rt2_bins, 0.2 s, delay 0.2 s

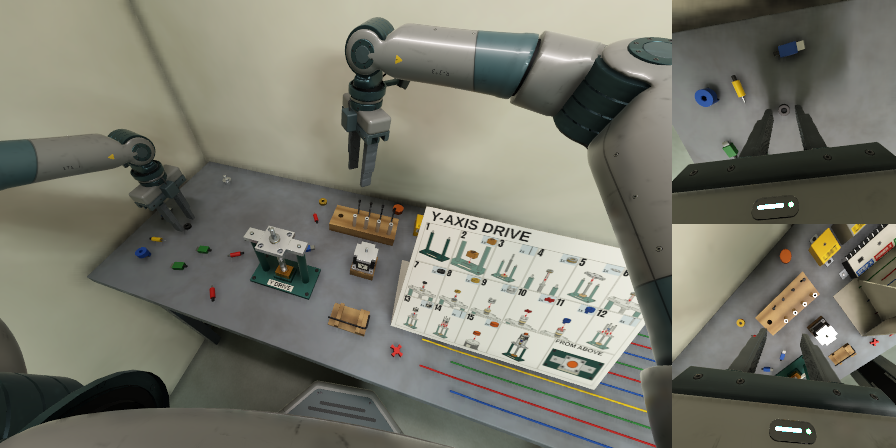R 625 31 1007, 0 0 -100, -87 -50 0, 61. L 555 552 810, 0 0 -100, 99 -16 0, 40. Base. Head 9 50. Camera 132 14 1397, 63 10 -77, 15 -99 0

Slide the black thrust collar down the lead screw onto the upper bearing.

0 128 128 128 128 128 128 134 128 128 127 128 128 128 176 128 128 128 128 128
